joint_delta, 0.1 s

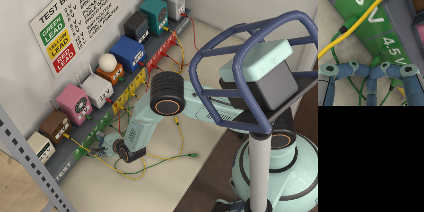R joints -33 50 107 54 -41 39, 560 242 33, 76 -8 -64, 22 -90 38, 2, tips 0 -11 133, 5 3 131, -8 6 133. Torso joints 287. Base. Camera -158 716 1541, 34 -41 -84, -83 -55 -7

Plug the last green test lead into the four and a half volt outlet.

R505506489501504495498t500505497i497499498m506495495 B500500500
